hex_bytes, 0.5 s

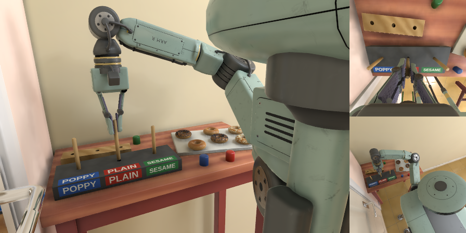R -163 176 558, 0 100 -2, 92 1 38, 9. Base. Camera 307, -1 27 96, 100 4 0

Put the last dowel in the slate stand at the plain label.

8178019DD800800800F70800800800
